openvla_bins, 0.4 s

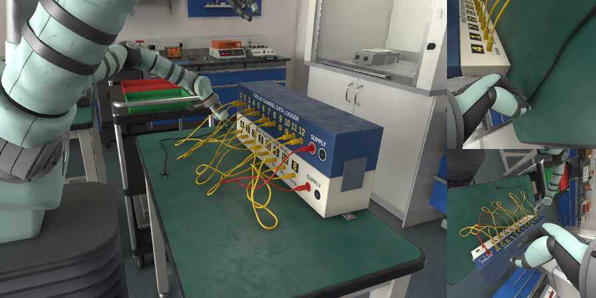R 53 -267 638, 56 82 13, -30 6 95, 9, tips 13 24 104, 13 54 105, 6 37 62. L 10 -89 1335, 27 57 78, -68 -46 57, 0, tips 13 -30 104, 14 -49 106, 6 -37 56. Base. Camera 458, -1 -92 -39

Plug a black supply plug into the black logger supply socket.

128 128 128 128 128 128 28 128 128 128 128 128 128 128 128 128 127 110 120 128 128 128 0 128 134 131 126 121 131 128 127 125 128 128 128
